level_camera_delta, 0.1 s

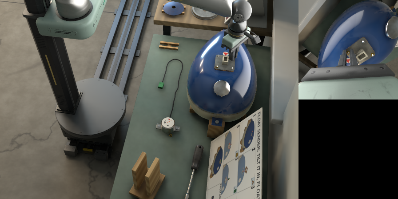R 283 1175 1093, 1 100 -1, -71 0 -71, 9. Camera 1399, -3 80 60, 100 4 0

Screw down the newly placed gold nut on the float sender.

R500499500501557500498
